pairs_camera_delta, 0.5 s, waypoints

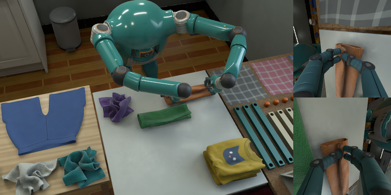R 127 -15 1490, -18 7 98, -22 -98 3, 0, tips 0 -7 143, 12 10 146, -12 10 146. L 342 -61 1535, -18 7 98, 22 98 -3, 0, tips 0 7 143, 12 -10 145, -12 -10 146. Base. Camera 1993, 2 -61 -79

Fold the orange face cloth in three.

R: position x=+1 y=+5 z=+1 rotation rx=+1.5 ry=-0.4 rz=+0.4 grip=-1 thumb thumb_x=+0 thumb_y=+9 thumb_z=-4 index index_x=+0 index_y=-10 index_z=-4 middle middle_x=+0 middle_y=-8 middle_z=-3 | L: position x=+1 y=+6 z=+1 rotation rx=+1.5 ry=-0.4 rz=+0.4 grip=+1 thumb thumb_x=+0 thumb_y=-7 thumb_z=-3 index index_x=+0 index_y=+7 index_z=-3 middle middle_x=+0 middle_y=+8 middle_z=-3
